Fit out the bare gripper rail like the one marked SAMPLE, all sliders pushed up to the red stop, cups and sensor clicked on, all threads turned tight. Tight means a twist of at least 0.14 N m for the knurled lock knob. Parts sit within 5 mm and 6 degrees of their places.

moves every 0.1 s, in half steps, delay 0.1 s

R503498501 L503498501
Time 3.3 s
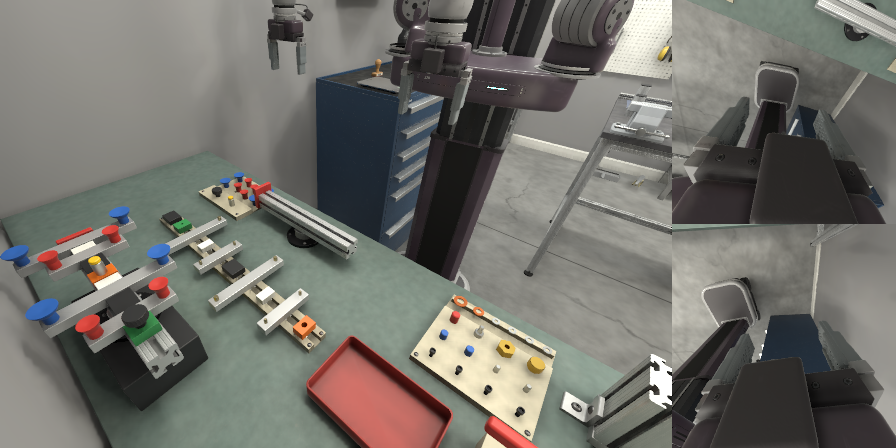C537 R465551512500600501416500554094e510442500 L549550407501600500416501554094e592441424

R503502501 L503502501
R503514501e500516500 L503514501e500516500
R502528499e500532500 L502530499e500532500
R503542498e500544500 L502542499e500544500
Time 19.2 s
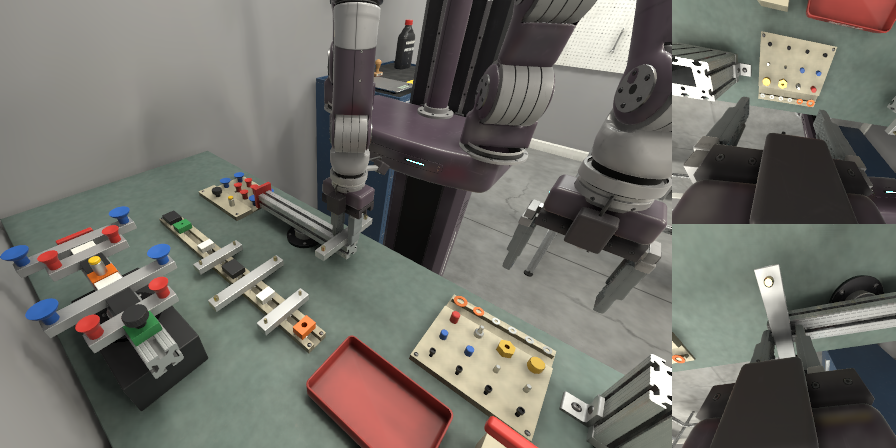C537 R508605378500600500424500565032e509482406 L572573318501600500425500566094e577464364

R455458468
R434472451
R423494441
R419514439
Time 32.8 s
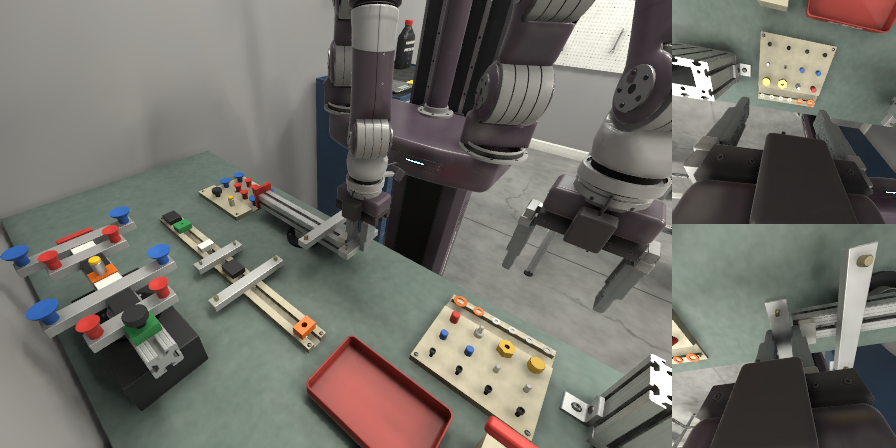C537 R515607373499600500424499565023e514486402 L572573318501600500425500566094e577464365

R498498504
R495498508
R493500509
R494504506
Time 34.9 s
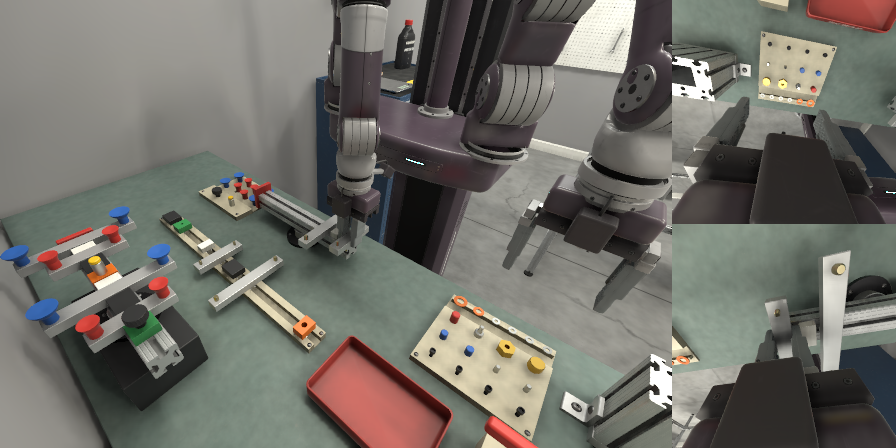C537 R510607377499600500424500565023e511485403 L572573318501600500425500566094e577464365

R492498510
R493498509
R493498509
R493500509501500502510
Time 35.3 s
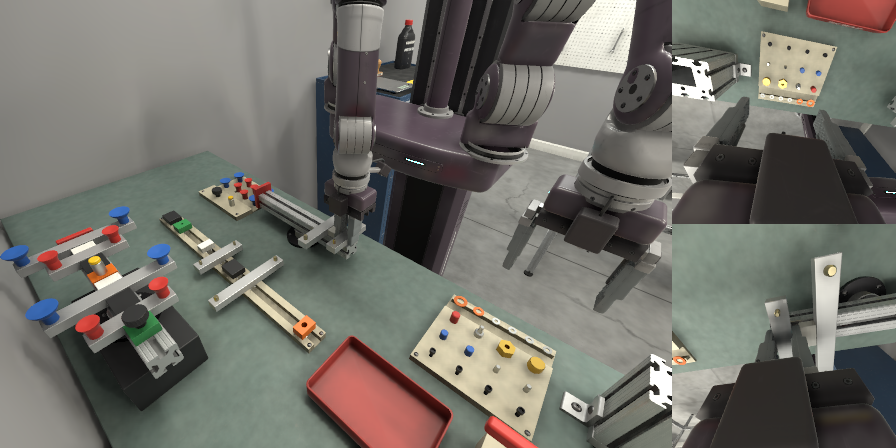C537 R508607378499600500424500565023e510485404 L572573318501600500425500566094e577464364

R496500505501500502509
hold
R499498503
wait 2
R499484503
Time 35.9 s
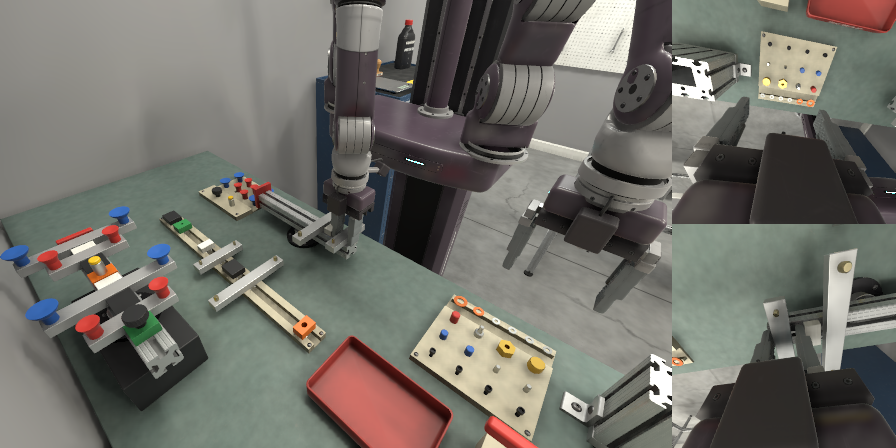C537 R508607378498600500424499565032e509485404 L572573318501600500425500566094e577464364

R496470500
R475462497
R449466493499500498519
R422478486
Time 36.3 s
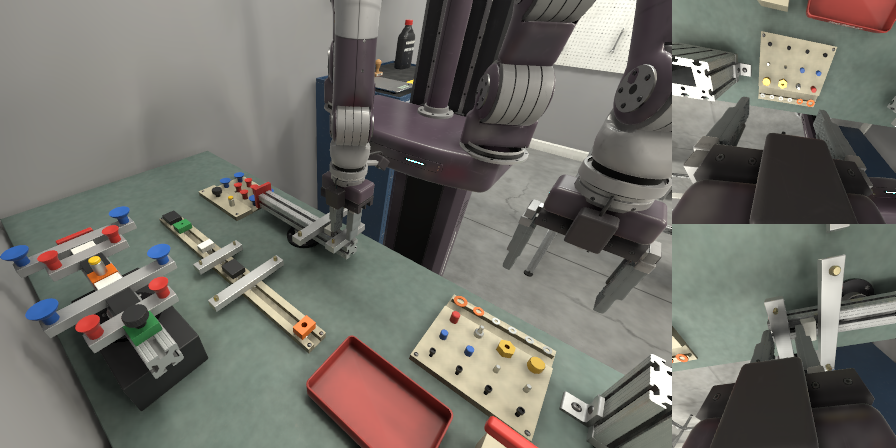C537 R504601378499600500424499565032e506480407 L572573318501600500425500566094e577464365

R403492481
R397502480
R397510480
R398516482
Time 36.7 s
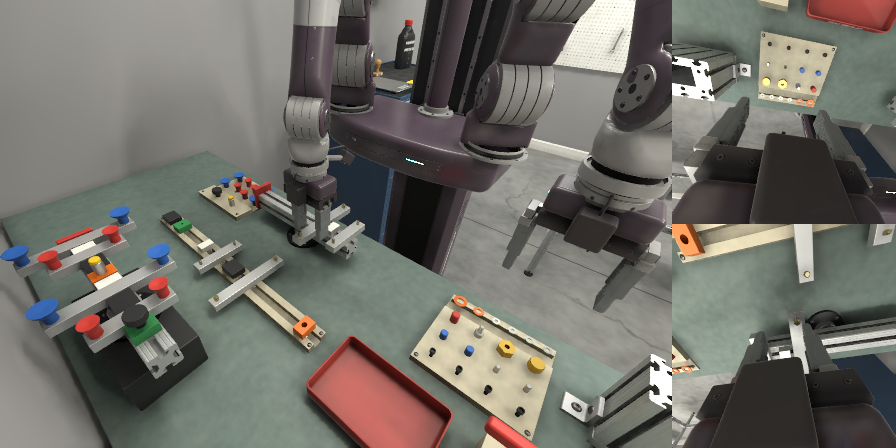C537 R484600374500600500424500565051e493483406 L572573318501600500425500566094e577464365

R396520483
R398524482
R403528481
R414532484
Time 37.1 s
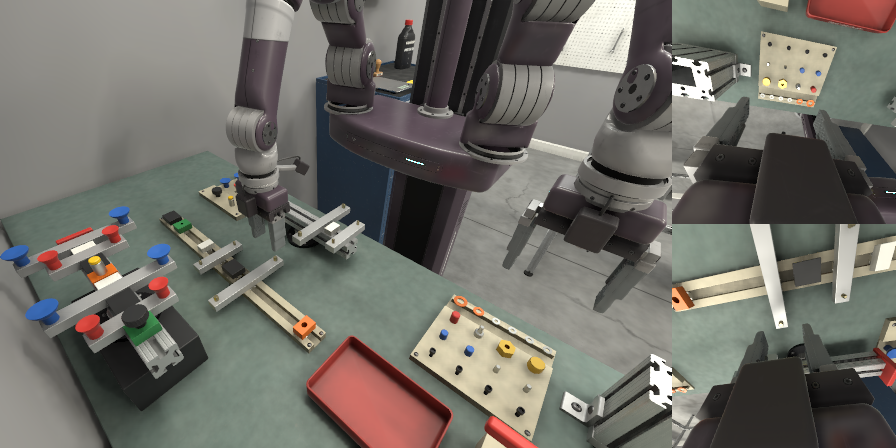C537 R462605370500600500424500565051e480491404 L572573318501600500425500566094e577464365

R432530487
R455524492
R472516496
R487508498
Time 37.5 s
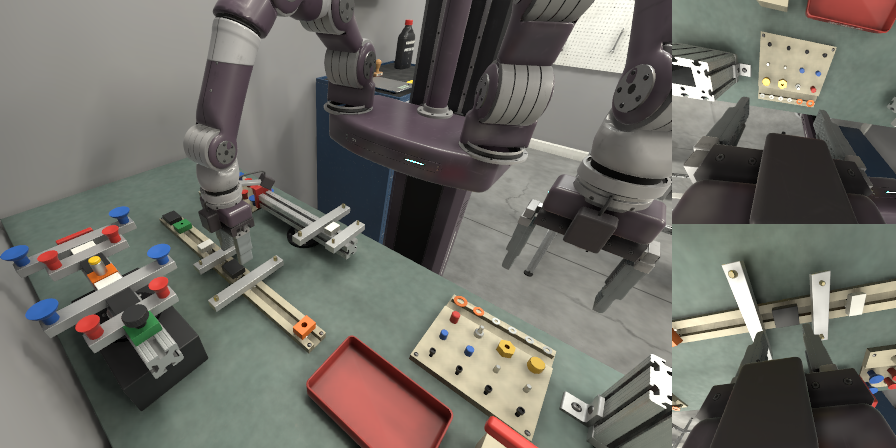C537 R449611367500600500424500565051e473498402 L572573318501600500425500566094e577464365

hold
R501498502500502500500
hold
hold
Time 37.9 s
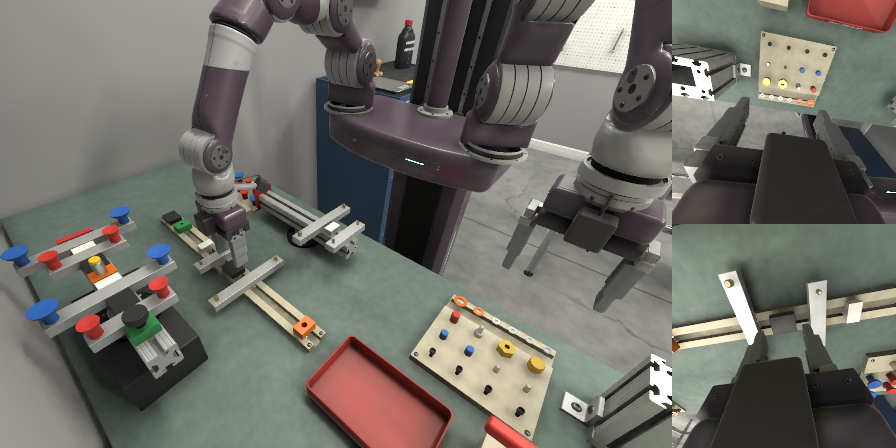C537 R449611367499600500424499565051e473499402 L572573318501600500425500566094e577464365

R502512503
R503524505
R503528505
R502528503
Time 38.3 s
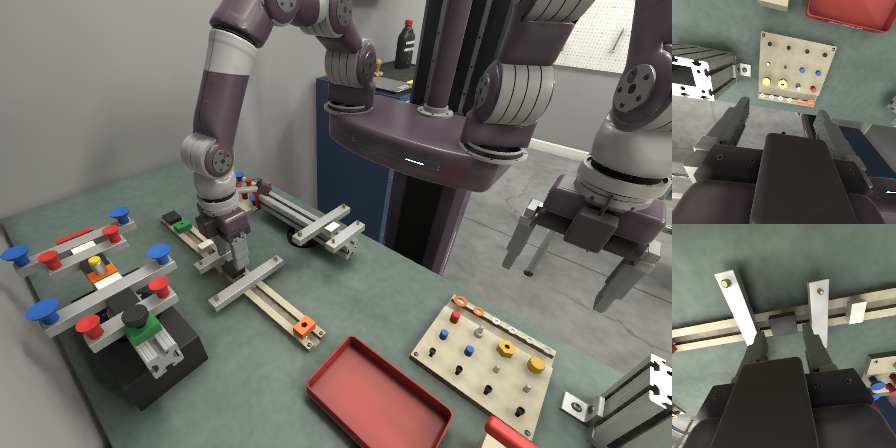C537 R449614367499600500424499565051e473501401 L572573318501600500425500566094e577464365

R501524502
R499518503
R499510503
R501504502
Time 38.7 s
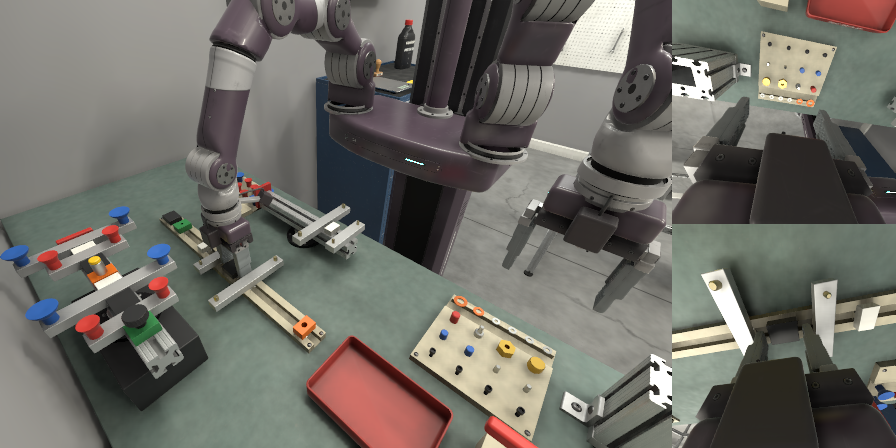C537 R449620367499600500424499565051e472505400 L572573318501600500425500566094e577464365

R501502502
hold
hold
R499498503500500500460
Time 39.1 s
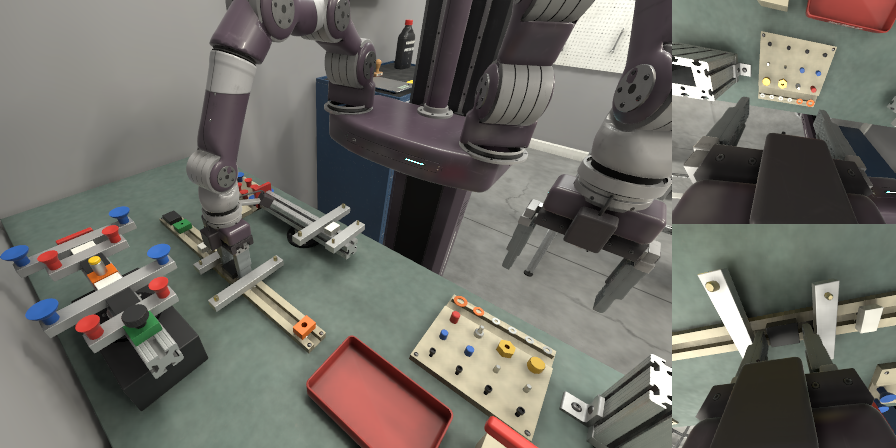C537 R449620367499600500424499565051e471505400 L572573318501600500425500566094e577464365

R501498502500500500460
R501498502500500500461
hold
hold
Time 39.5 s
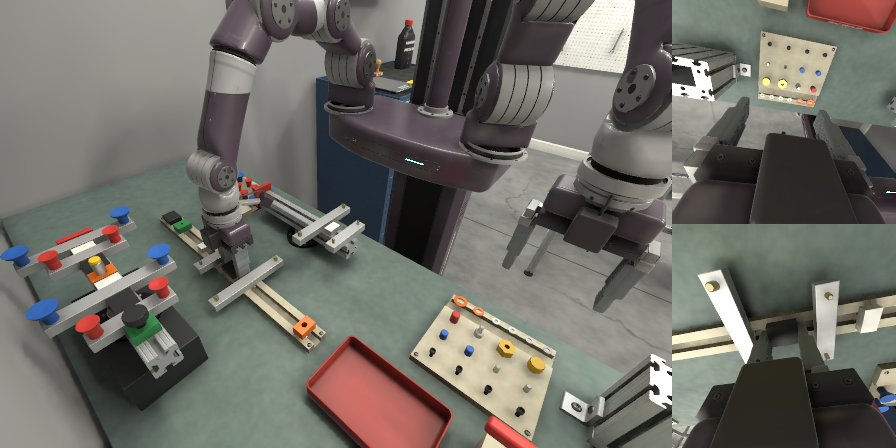C537 R449620367499600501424499565039e472505400 L572573318501600500425500566094e577464365

hold
R499484503
R503466501
R520452502
R540446504
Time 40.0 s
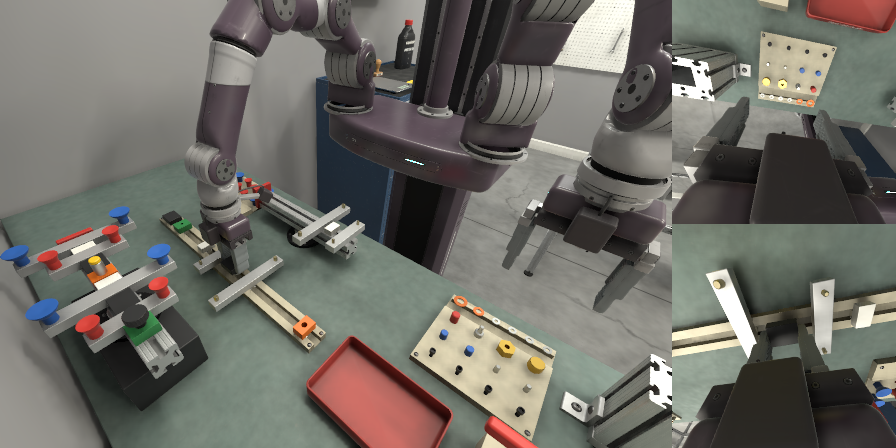C537 R450615367499600500424499565039e473500401 L572573318501600500425500566094e577464365

R564442506
R581442507
R593446507
R598454509
